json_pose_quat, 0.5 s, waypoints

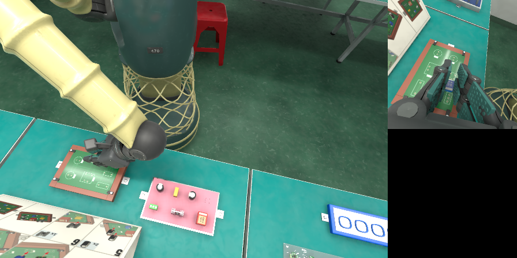R 631 -178 873, -18 -70 -69, -97 25 -1, 14. Camera 869 31 1429, -48 13 -87, 12 99 8
{"arm": {"position": [0.631, -0.178, 0.873], "rotation": [0.307, 0.561, -0.729, 0.243], "gripper": 0.014}}

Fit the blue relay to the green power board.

{"arm": {"position": [0.616, -0.209, 0.852], "rotation": [0.322, 0.531, -0.748, 0.234], "gripper": 0.000}}
